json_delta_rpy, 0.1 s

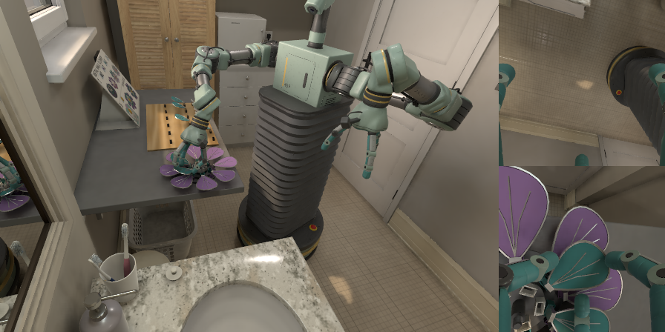R 660 33 74, 47 11 -88, 65 -72 25, 56, tips 0 -36 147, 31 18 147, -31 18 147. L 373 478 275, 0 0 -100, 40 -91 0, 142, tips 0 82 147, 71 -41 147, -71 -41 147. Base. Camera 1003 750 645, -55 -60 -58, -78 62 9

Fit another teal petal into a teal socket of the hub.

{"right": {"position": {"x": -4.6, "y": -2.8, "z": 9.4}}}
